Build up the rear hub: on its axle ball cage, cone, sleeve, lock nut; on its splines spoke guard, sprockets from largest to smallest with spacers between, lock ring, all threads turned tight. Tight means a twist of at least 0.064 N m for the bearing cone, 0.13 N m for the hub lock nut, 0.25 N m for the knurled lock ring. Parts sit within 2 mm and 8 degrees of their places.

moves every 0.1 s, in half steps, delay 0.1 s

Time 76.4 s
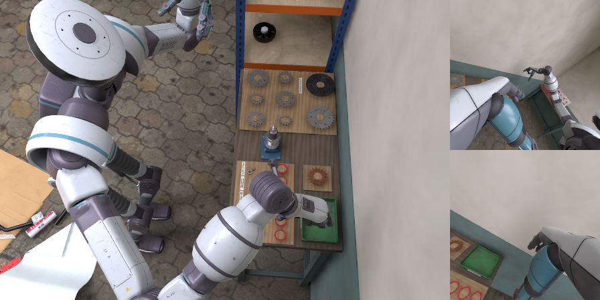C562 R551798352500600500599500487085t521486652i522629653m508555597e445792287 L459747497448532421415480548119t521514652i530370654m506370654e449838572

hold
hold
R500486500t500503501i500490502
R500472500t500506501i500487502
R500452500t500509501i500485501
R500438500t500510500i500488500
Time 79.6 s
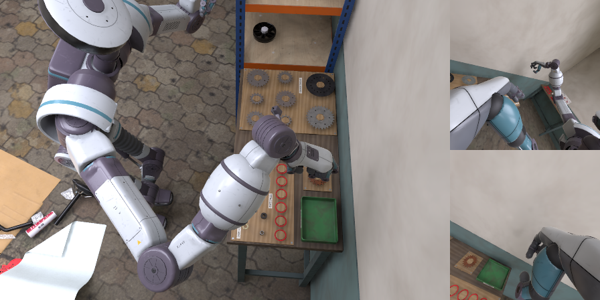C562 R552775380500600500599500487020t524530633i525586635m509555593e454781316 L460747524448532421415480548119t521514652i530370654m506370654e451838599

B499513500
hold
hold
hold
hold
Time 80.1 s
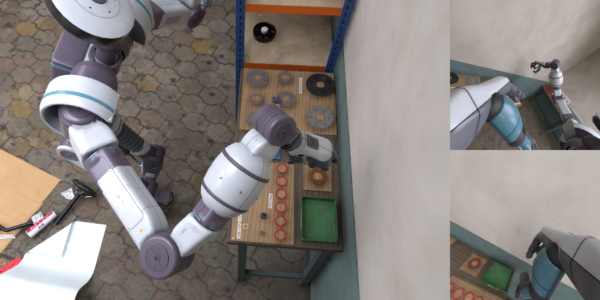C562 R553775385500600500599500487020t524530633i525586635m509555593e455781322 L461747530448531421415480548119t521514652i530370654m506370654e452838605

hold
hold
hold
hold
hold
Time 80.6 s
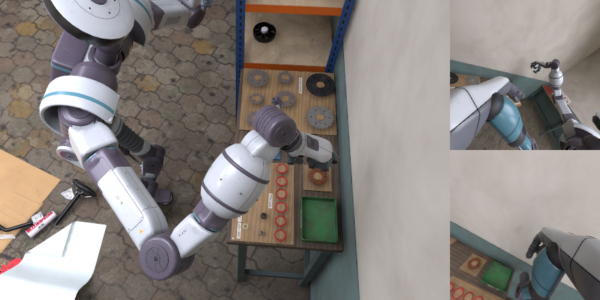C562 R553775385500600500599500487020t524530633i525586635m509555593e454781322 L461747530448531421415480548119t521514652i530370654m506370654e452838605

hold
R502508500 L502506500e482502514
R502522500e499510494 L502518500e460506534
R500536500500500502500e499520492 L502530500500500502500e453514543
R500540500e503532492 L500538500e457522541
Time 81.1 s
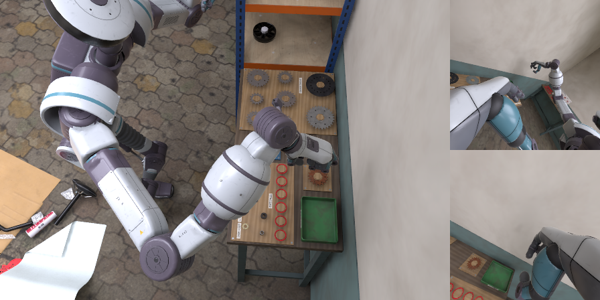C562 R553778385500600500599500487020t524530633i525586635m509555593e454782322 L461749530448532421415480548119t521514652i530370654m506370654e448838608

R500548500e505540493 L500544500e460530536
R502554500e501544492 L502552500e463538526
R500550500e501544492 L502552500e470540519
R500544500e503544494 L500548500e478538516
R500540500e504544496 L498544500e484534514
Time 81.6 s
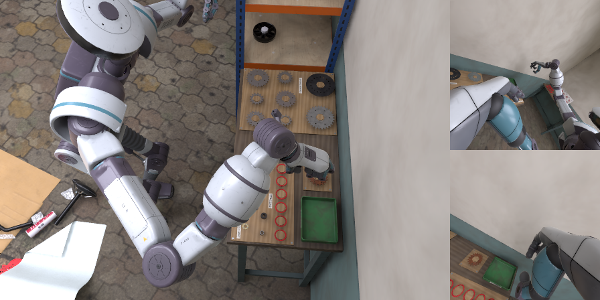C562 R553791385499600500599501487020t524530633i525586635m509555593e455793319 L462761530448531421415480548119t521514652i530370654m506370654e437847616

R500544500e504544496 L498544500e485538510
R500542500e502542496 L500542500e487534511
R500540500e502540496 L500542502e489534509
R500538500e504540496 L500542502e489536509
R500546500e502544496 L500546500e489540505
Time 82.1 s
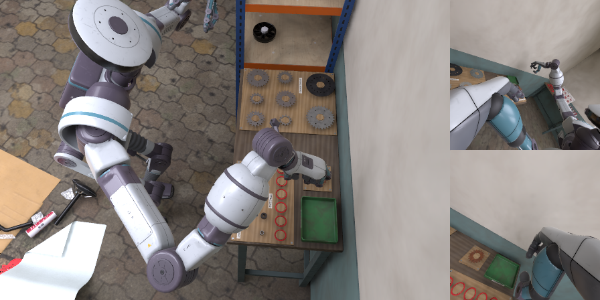C562 R553802385499600500599501487020t524530633i525586635m509555593e455804318 L461773530448531421415480548119t521514652i530370654m506370654e433857619

R500544500e502544496 L500544500e489538505
R500542500e502540496 L500542500e491536505
R500542500e502540496 L500542500e491536505
R500542500e502542496 L500544500e489538505
R500542500e502540496 L500544500e489538505
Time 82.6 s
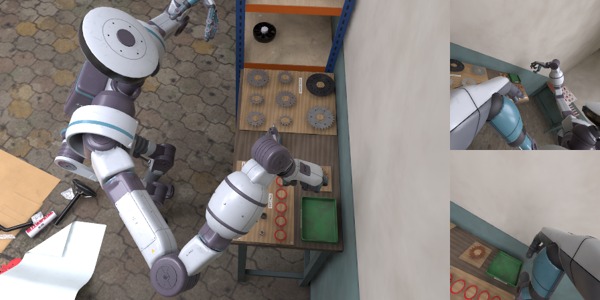C562 R553814385499600500599501487020t524530633i525586635m509555593e456815317 L461785530448531421415480548119t521514652i530370654m506370654e431867620

R500542500e502540496 L498544500e491538505
R500540500e502542496 L498542500e493536505
R498532500e504538496 L500534500500500498500e495530509
R498522500e504530496 L500524500e497518512
R498510500500500498500 L498512502e495508509
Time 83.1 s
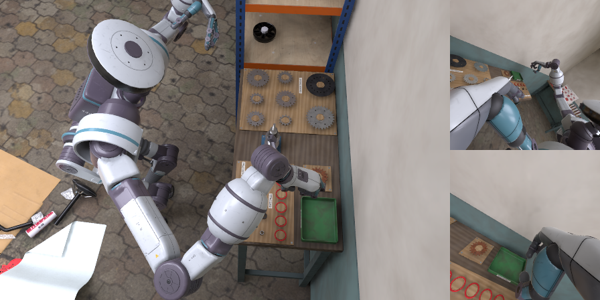C562 R553825385499600500599501487020t524530633i525586635m509555593e457827316 L461796530448532421415480548119t521514652i530370654m506370654e428878623

Le494502503
hold
hold
hold
hold
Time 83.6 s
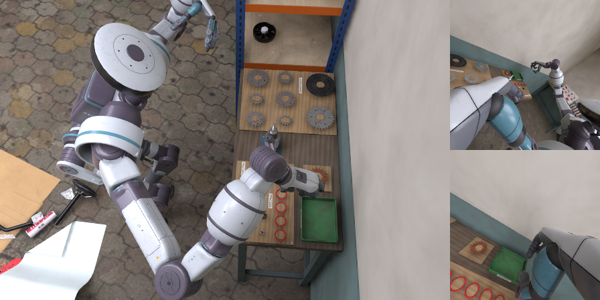C562 R553825385500600500599500487020t524530633i525586635m509555593e457828316 L461797530448531421415480548119t521514652i530370654m506370654e427878623

hold
R500502504502500500500
R499504510504500502500
R498506514508500503500e498496498
R498506520512500501500e496494498
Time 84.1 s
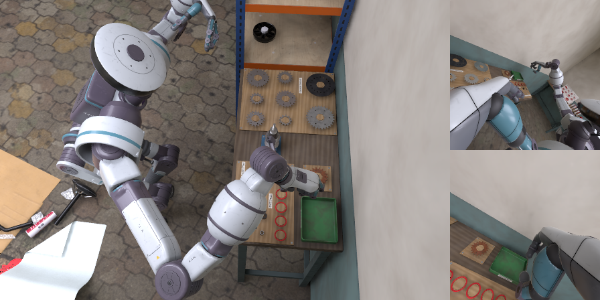C562 R553826386500600501599500487020t524530633i525586635m509555593e458828316 L461797530448531421415480548119t521514652i530370654m506370654e427878623

R495506526516500502500e493498495
R492508533520500504500e493500495
R491510539525500507500e489500493
R489510543529500507500e491500495
R486510547531502510500e491500495
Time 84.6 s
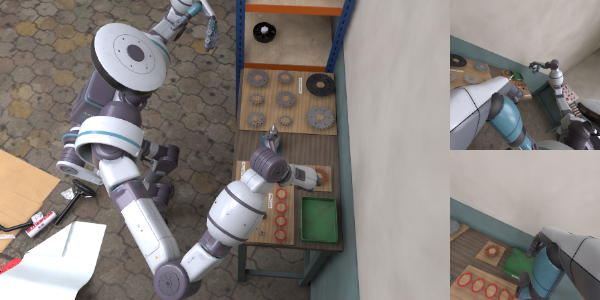C562 R551827394496599517599506487020t524530633i525586635m509555593e456827315 L461797530448531421415480548119t521514652i530370654m506370654e427878623

R482508552535504512500e491500495
R479502556539504515500e487498492
R477500560542506517500e487500492
R475494561546508519500e483500490
R472490563550510524500e483500490
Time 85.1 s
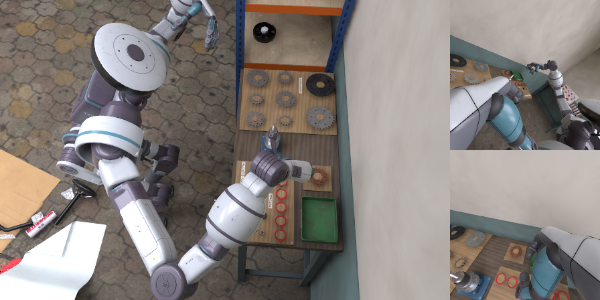C562 R546828410486587547597522488020t524530633i525586635m509555593e454827314 L461797530448531421415480548119t521514652i530370654m506370654e427878623

R473482561553512528500e481498490
R473474559555516533500e481498490
R473468555558518537500e479500489
R476462552559518543500e481500490
R481454544561520547500e479498489
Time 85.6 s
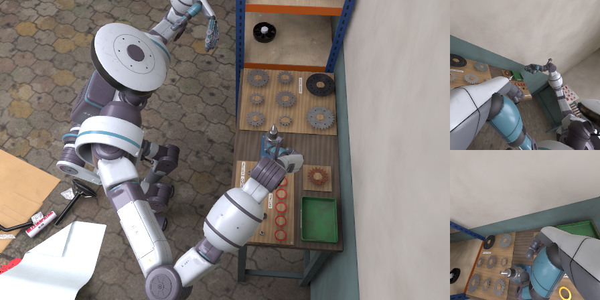C562 R538821428476550583586551494020t524530633i525586635m509555593e449826311 L461797530448531421415480548119t521514652i530370654m506370654e427878623

R488448537560522551500e479498489
R493444527562524558500e477500489
R502444516563524564500e477500489
R514444504563526568500e477500489
R525448493562526570500e477500489
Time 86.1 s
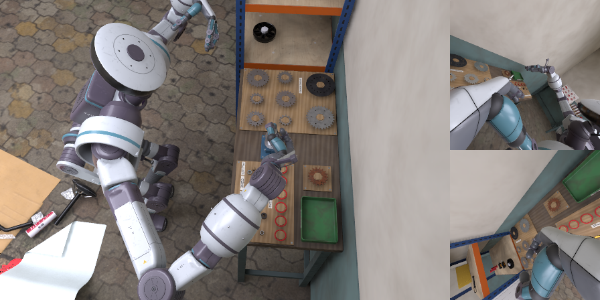C562 R536803438489482598547586521020t524530633i525586635m509555593e443825308 L461797530448531421415480548119t521514652i530370654m506370654e427878623

R532454484562526574500e479500491
R541460473563526578500e477498491
R550470466563526580500e479498491
R557480458563526580500e481500492
R562492455563526580500e487502494
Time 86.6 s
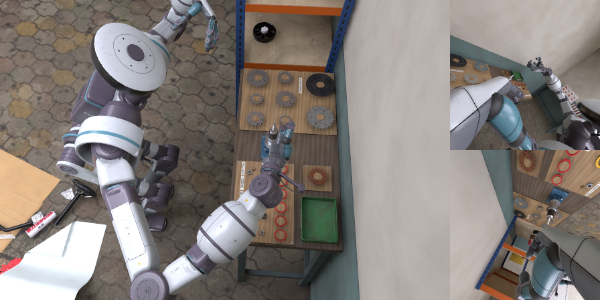C562 R549791430540442571497576564020t524530633i525586635m509555593e438825306 L461797530448531421415480548119t521514652i530370654m506370654e427878623

R566502453563524580500e492502497
R566516453563524580500e494500497
R564526455561526578500e500498500
R559538461559526577500e506498503
R552544468558524575500
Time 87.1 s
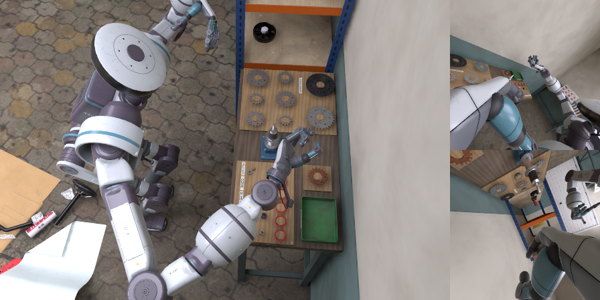C562 R567794417586459530479524595020t524530633i525586635m509555593e437824306 L461797530448531421415480548119t521514652i530370654m506370654e427878623

R541548477554524575500
R528548485550524572500
R515544496548524572500e516482504
R502544504544522570500e519482506
R489540511540522567500e521474509
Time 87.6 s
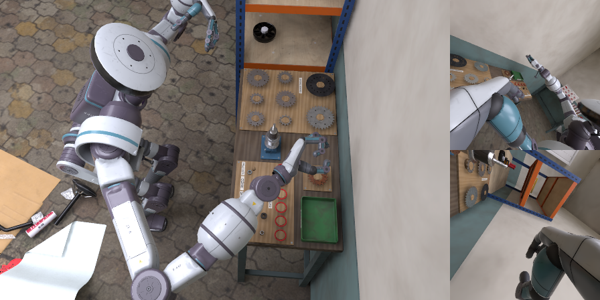C562 R577810411597523501508464593020t524530633i525586635m509555593e442820307 L461797530448531421415480548119t521514652i530370654m506370654e427878623

R476534515537522565500e519468508
R465530520531520562500e515464506
R457528521527520558500e513464506
R451526522524520555500e515464508
R447522520520520553500e513462508
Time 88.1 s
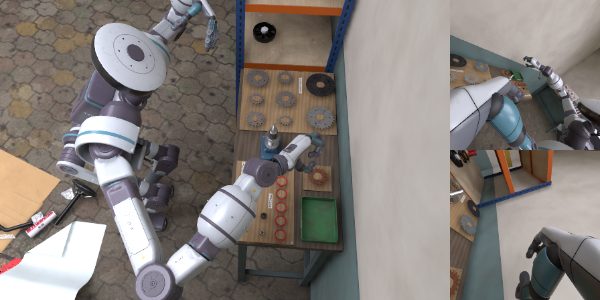C562 R569820415573568499545453576020t524530633i525586635m509555593e445813309 L461797530448531421415480548119t521514652i530370654m506370654e427878623

R443520520516518550500e511462507
R442516517513518546500e511468507
R442516513509518543500e511472507
R442514511506516539500e509472507
R445510510504514535500e507472507
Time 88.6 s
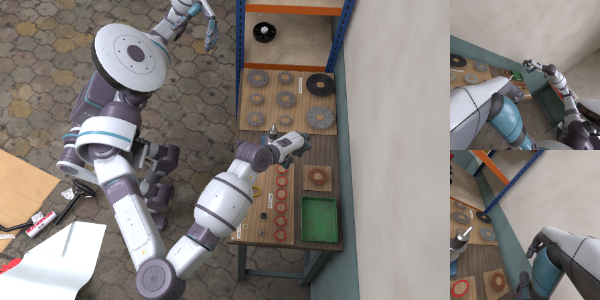C562 R552827419537593501574470560020t524530633i525586635m509555593e448805310 L461797530448531421415480548119t521514652i530370654m506370654e428878623

R449510508502514532500e509472507
R455506505503512529500e505474509
R459504503501510524500
R464504502500510520500
R471504503498508518500
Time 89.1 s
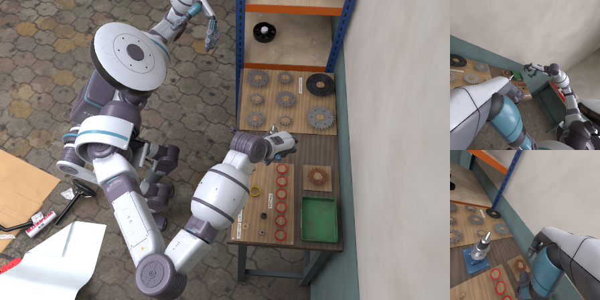C562 R538830421511599501587490549020t524530633i525586635m509555593e448799311 L461797530448531421415480548119t521514652i530370654m506370654e427878623

R478502501498506514500
R484500500499504510500 L500500500
R490500501e500490502
hold
R500500500
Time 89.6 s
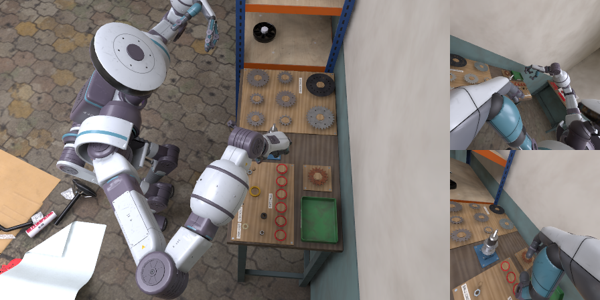C562 R532830421500600500590500545020t524530633i525586635m509555593e449797312 L461797530448531421415480548119t521514652i530370654m506370654e427878623

hold
hold
R495510489500502500500
R489522475500504500500
R479536457500508500500
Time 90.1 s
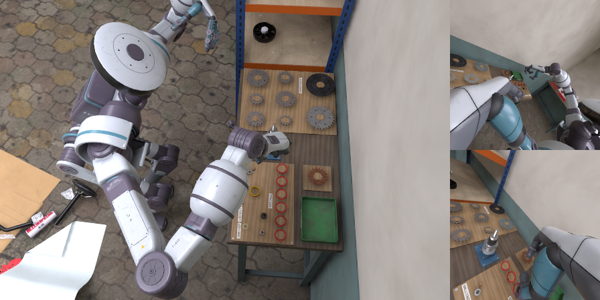C562 R532831421500600500590500544020t524530633i525586635m509555593e448797312 L461797530448531421415480548119t521514652i530370654m506370654e427878623

R473548442500512500500
R468558432500514500500
R464562425500516500500
R463566423500518500500e407526469
R463568423500518502500
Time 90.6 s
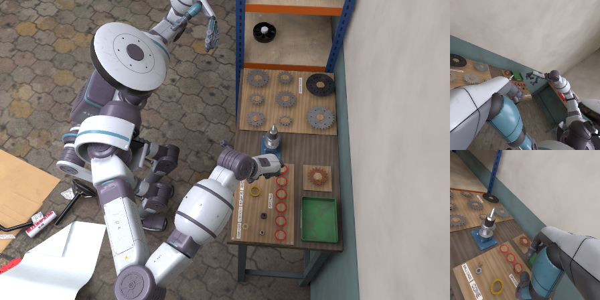C562 R524844405500600500594500534020t524530633i525586635m509555593e431805304 L461797530448531421415480548119t521514652i530370654m506370654e427878623

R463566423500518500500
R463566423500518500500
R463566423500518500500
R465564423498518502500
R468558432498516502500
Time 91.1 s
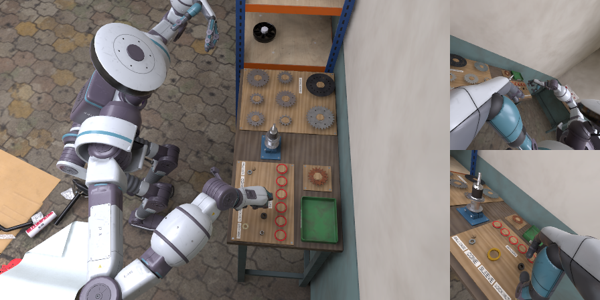C562 R514862385500600501598500518020t524530633i525586635m509555593e406812298 L461797530448531421415480548119t521514652i530370654m506370654e427878623

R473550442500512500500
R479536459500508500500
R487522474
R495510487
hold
